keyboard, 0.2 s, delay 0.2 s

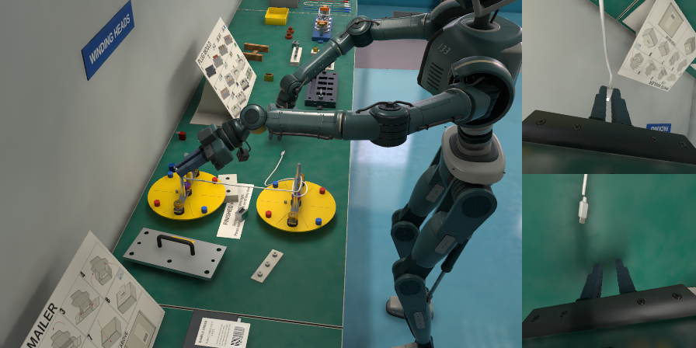R 51 1113 1702, -25 97 -5, -95 -25 -18, 24. L -187 778 1050, -83 50 -26, 29 -1 -96, 10. Base. Camera 1135, 0 60 80, 100 0 0

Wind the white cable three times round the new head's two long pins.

R> d3 r10 w1 L> a8 r14 w47 e4 x10
